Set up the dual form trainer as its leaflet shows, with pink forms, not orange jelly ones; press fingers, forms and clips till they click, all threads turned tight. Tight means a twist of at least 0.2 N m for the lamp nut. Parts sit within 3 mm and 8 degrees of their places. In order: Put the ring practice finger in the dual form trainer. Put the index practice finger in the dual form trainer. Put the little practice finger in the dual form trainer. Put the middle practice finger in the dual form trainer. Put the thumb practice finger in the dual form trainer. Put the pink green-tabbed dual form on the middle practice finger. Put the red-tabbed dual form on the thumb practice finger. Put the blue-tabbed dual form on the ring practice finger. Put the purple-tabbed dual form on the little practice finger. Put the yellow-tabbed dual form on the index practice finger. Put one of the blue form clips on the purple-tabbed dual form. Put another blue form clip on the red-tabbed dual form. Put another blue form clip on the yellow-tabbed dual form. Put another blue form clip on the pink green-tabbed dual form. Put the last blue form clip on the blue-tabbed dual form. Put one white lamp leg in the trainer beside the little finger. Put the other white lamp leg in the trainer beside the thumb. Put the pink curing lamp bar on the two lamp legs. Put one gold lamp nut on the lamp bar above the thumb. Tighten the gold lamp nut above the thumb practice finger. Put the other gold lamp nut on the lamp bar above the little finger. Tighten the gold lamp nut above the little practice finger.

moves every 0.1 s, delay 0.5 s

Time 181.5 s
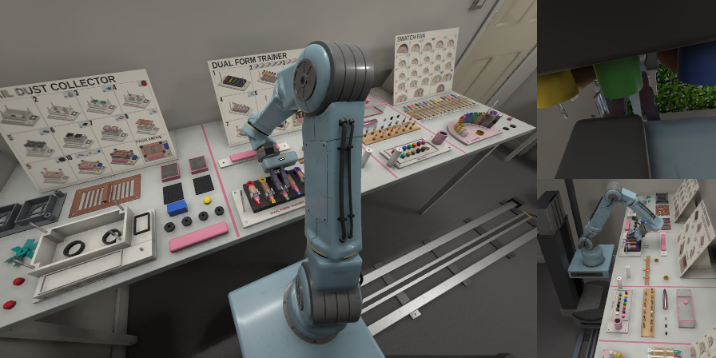C549 R509612337534543416592501538014e524534330

R500498500500500499510
R500498500499500499507
R501499501499499500500
hold
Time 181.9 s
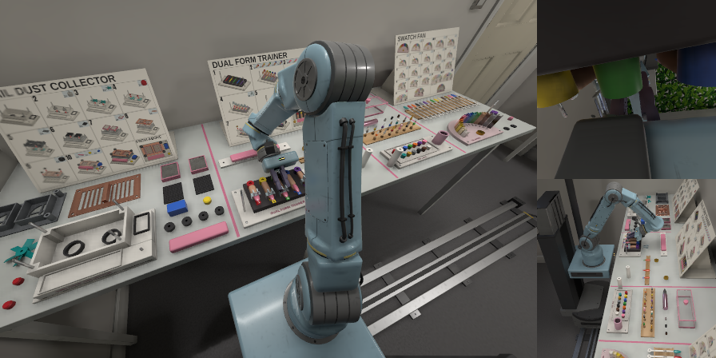C549 R509612337534542416592501538014e524534330

R500498501
R498495503
R496491507502500500519
R495488512505500502500
R494490518512501505500
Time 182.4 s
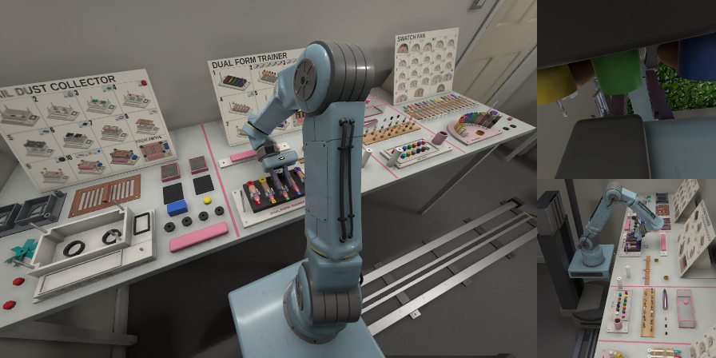C549 R509612337534542416592501538024e524534330

R494498523520502508500
R495505527527502510500
R494509530532502512500
R494510530533502513500
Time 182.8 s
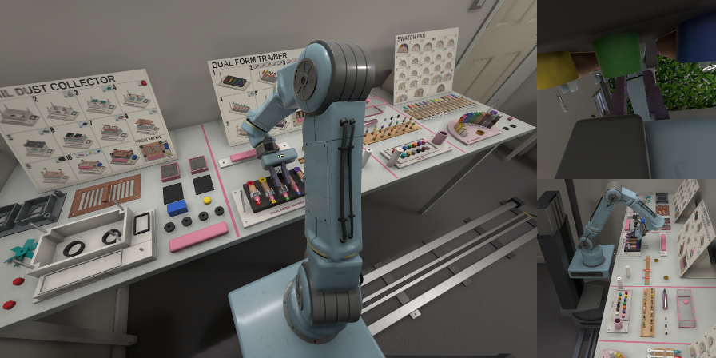C549 R508610338534542416592501539021e524533329

R494511529532502512500
R495512528530502511500
R495513526528502510500
R496513523525502509500
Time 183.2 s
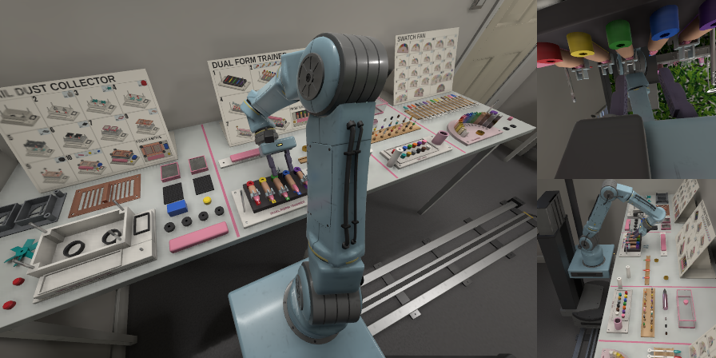C549 R506608349527568431593501537040e525529322

R497512516519502506500
R499511509512501503500
R499508504506500502500
hold
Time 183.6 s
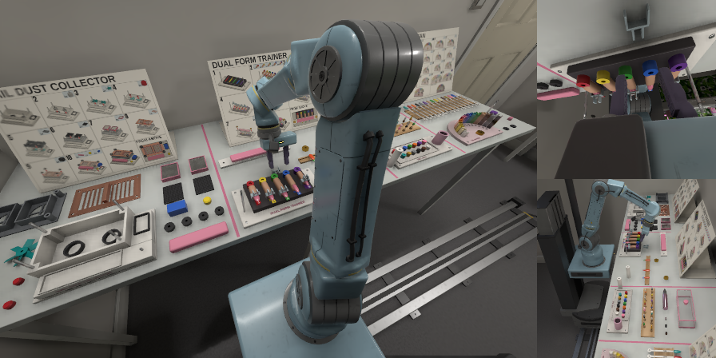C549 R503613361510595470594501535040e527524311

hold
hold
hold
hold
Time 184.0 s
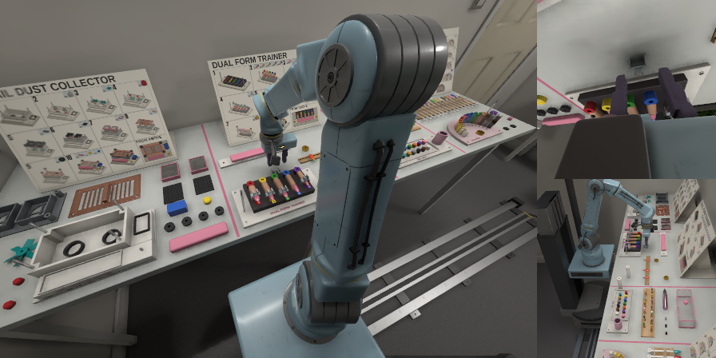C549 R502618369501600498595500533040e527522306

hold
R500505500
R501510500
R501515500
R501518500
R501515500
R501510500
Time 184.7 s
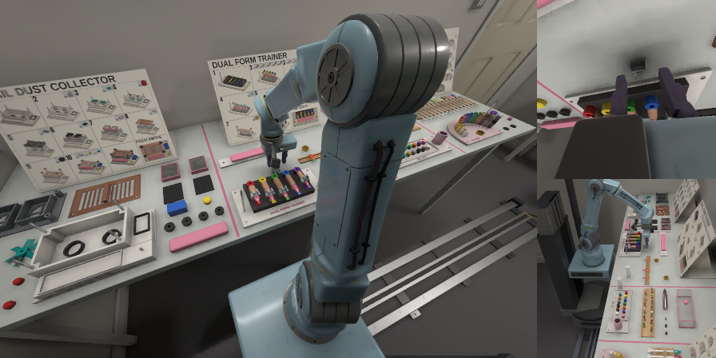C549 R501619369500600499595501533040e527522306

hold
hold
R500501500
R500501500500499500481
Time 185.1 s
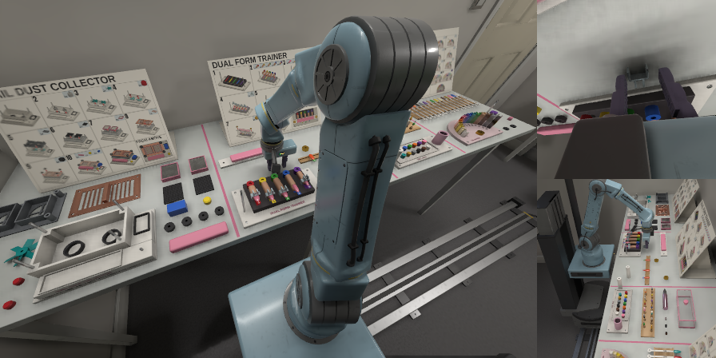C549 R502625369500600499594501533040e527524309

hold
hold
hold
hold
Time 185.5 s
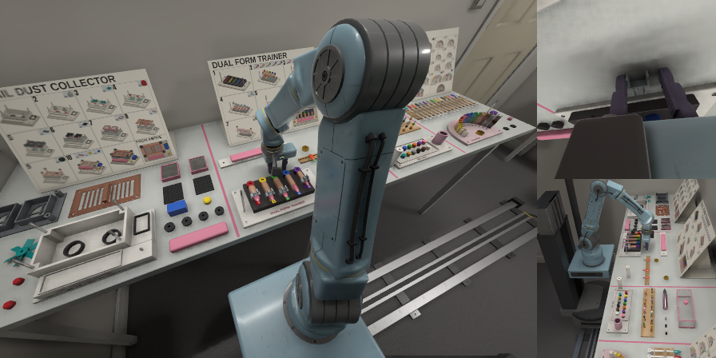C549 R502628369500600499595500533040e527524311

hold
R500501500500500500490
hold
hold
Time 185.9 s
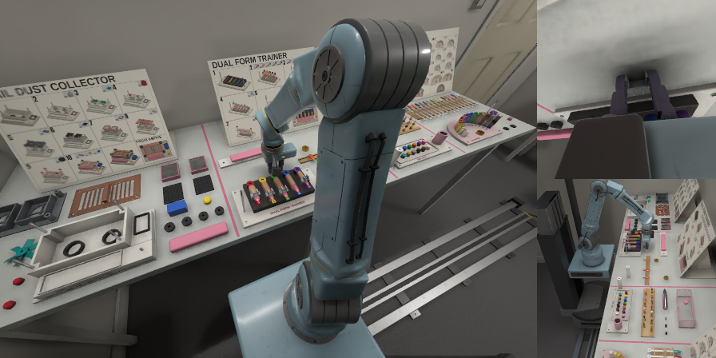C549 R502628369500600499594500533026e527524311

hold
R500495500
R498490500500501500500
R487485501500506500500
R474485503500511500500
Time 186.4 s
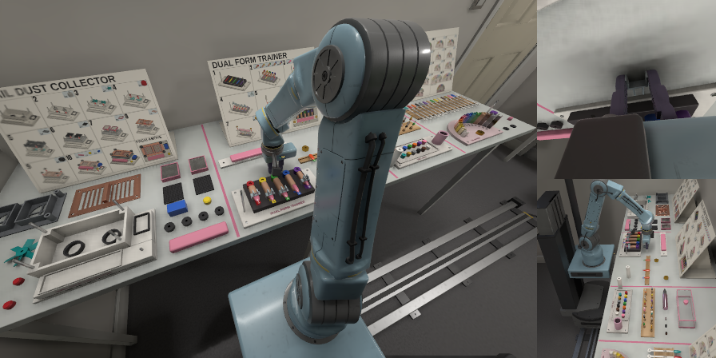C549 R502628369500600499594500533026e527524311

R462489506500516500500
R455496507499520500500
R459505505499518500500
R470511504500513500500
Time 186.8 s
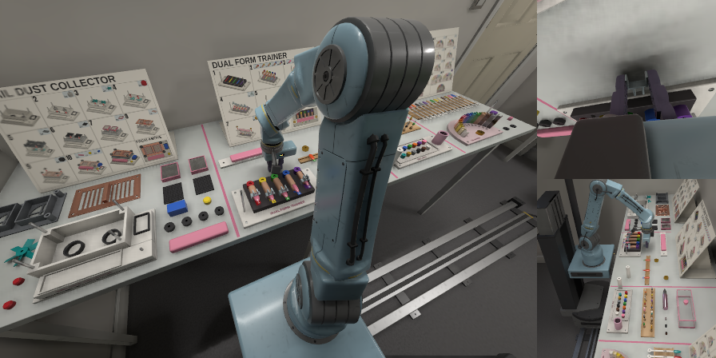C549 R501625369500600500595500532026e527524309

R484512503
R494512501500502501500e499504509
R500510499e502503506
R501508500e501502504
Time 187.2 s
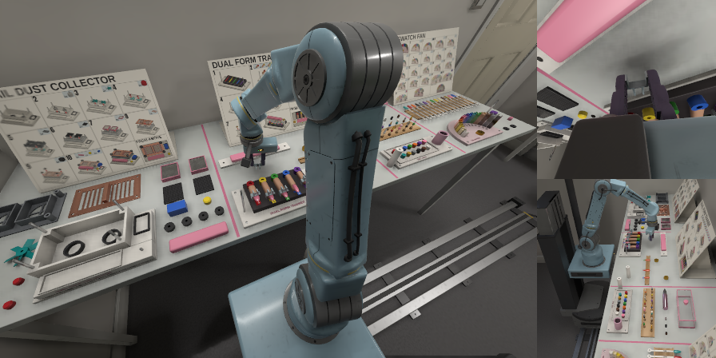C549 R484621371500600499600500507026e521525312

R500504500
hold
hold
R500501500500500500510
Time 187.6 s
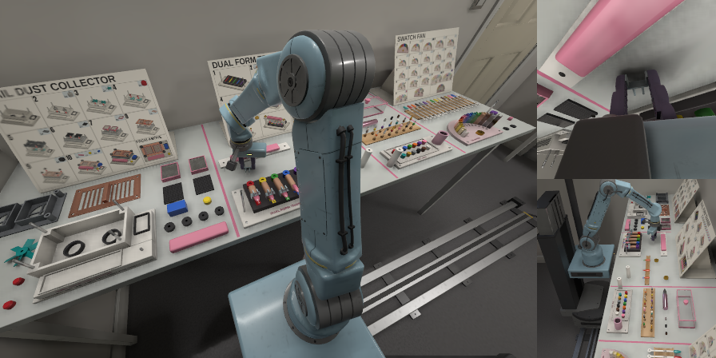C549 R478626372500600499600500498026e517528317

R500501500500500500509
hold
hold
R500498500
R499493500
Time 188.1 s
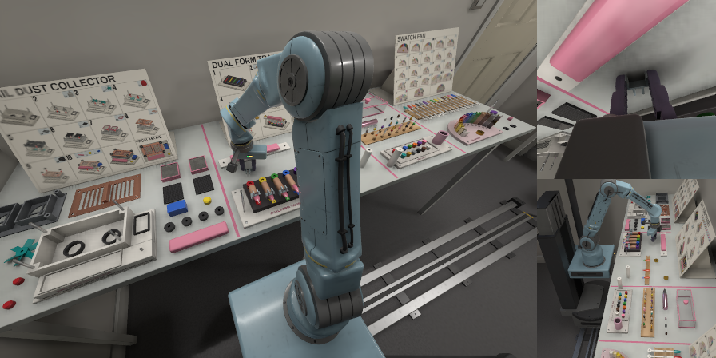C549 R478628372500600499600500498026e517528318

R499486497505500500493
R500482491513500500500
R501481486519500499500
R502486484523500499500
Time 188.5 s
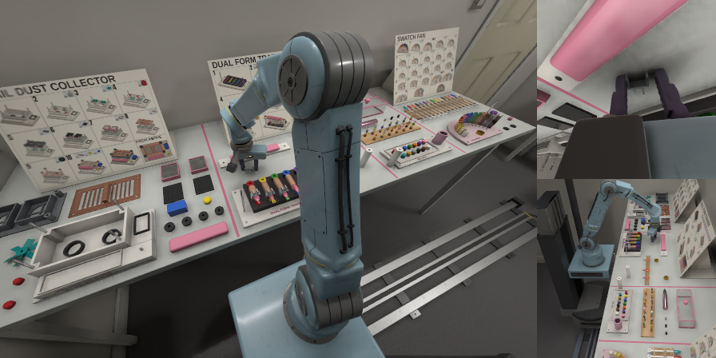C549 R478628372500600499600500498035e517528318

R502491485523500499500
R502496490517500500500
R500500495510500500500
R500501498504500500500
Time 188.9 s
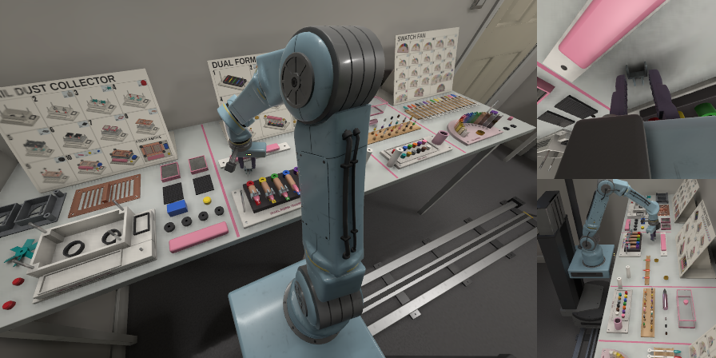C549 R478622370500600508600500498028e518525311

hold
hold
hold
hold
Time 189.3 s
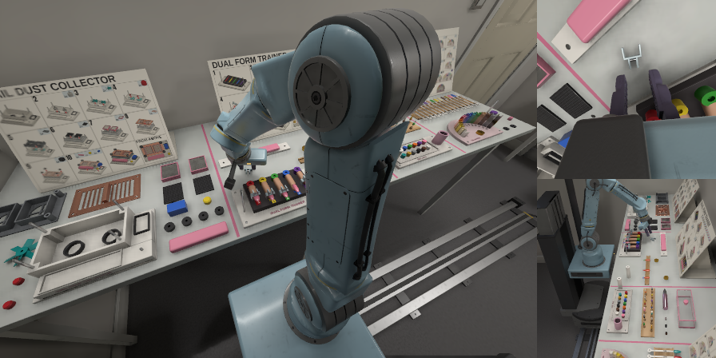C549 R479618365501592538600500498028e519520295

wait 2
R500504502
R500509505
R501514507
R501517508
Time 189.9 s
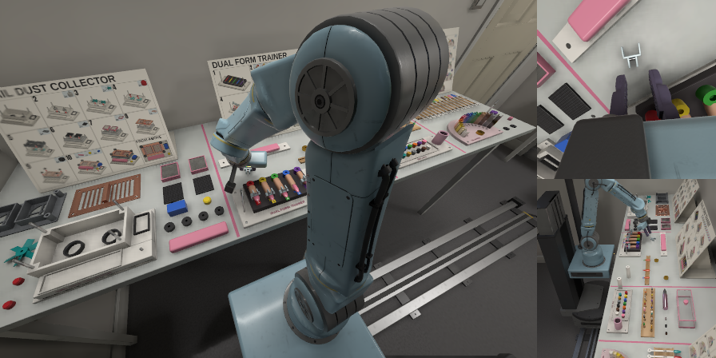C549 R479618364501591541600500498028e519520294

R501515507
R501510504
R501504502
hold
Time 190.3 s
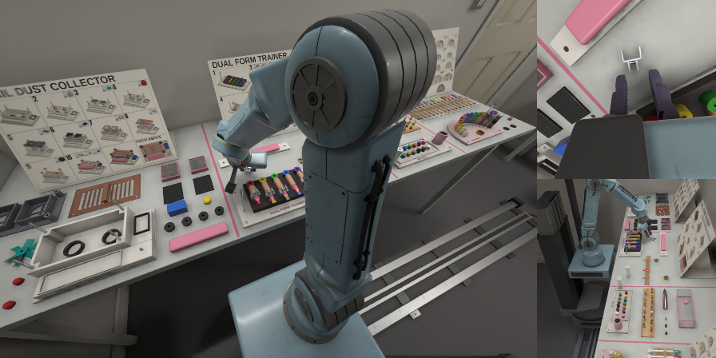C549 R479621365501591541600500498028e519520295

hold
R500500500500500500481
hold
hold
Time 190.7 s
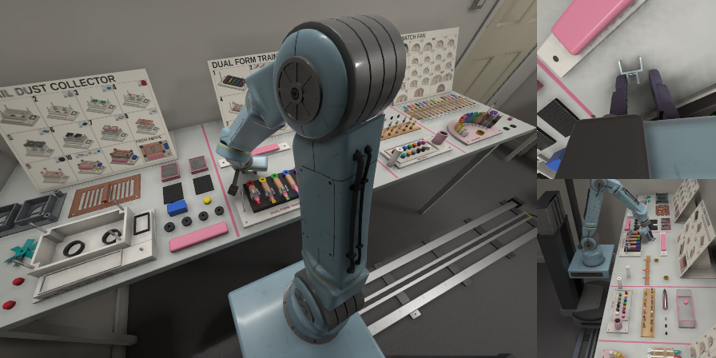C549 R479627368501591541600500498028e516522301

hold
hold
hold
hold
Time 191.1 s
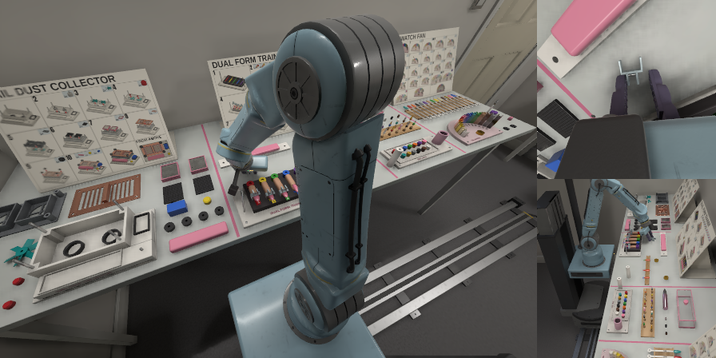C549 R480627368501591541600500498025e516522301

R500500499500500500490
hold
R500500500
hold
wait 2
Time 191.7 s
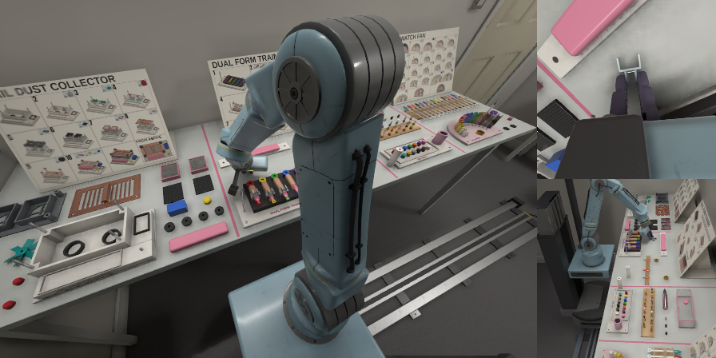C549 R480627368501591541600500498014e516522301

R500495500
R501489499499500500500
R505485497494499500500
R510482494489497500500
R512482491485496500500
